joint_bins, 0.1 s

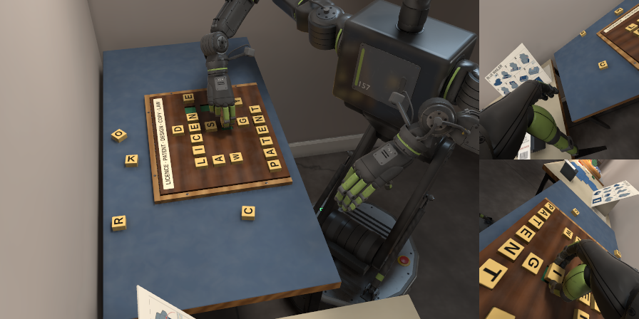R joints 77 111 -97 124 115 -46 -57, 271 -384 49, 0 0 -100, 60 80 0, 29, tips 15 26 124, 23 70 125, 6 70 125, -10 43 56, -22 42 51. L joints 99 58 -79 131 79 -74 46, 402 141 221, 1 0 -100, -87 50 -1, 96, tips 15 12 123, 21 -106 124, 4 -106 125, -13 -107 122, -28 -104 102. Torso joints 363. Base. Camera 1101 395 1016, -53 -46 -71, -66 75 0

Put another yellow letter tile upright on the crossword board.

128 128 128 128 128 128 128 39 128 128 128 128 128 128 128 128 128 128 128 128 128 128 128 128 128 128 128 128 128 128 255 128 128 128 128 128 128 128 128 128 128 128 128 128 128 128 128 128 128 128
